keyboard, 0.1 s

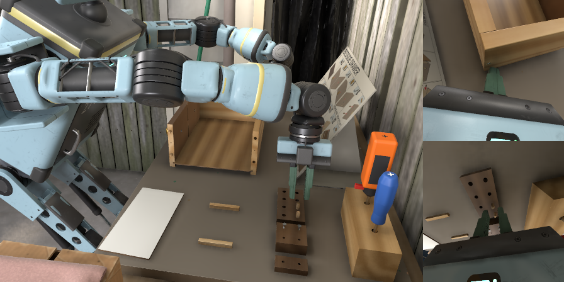R 193 471 652, -3 97 -25, 98 -1 -18, 20. L 169 483 1149, -38 80 -47, -78 1 63, 0. Base. Camera 551, 0 46 89, 100 0 0

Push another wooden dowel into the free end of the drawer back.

R> f6
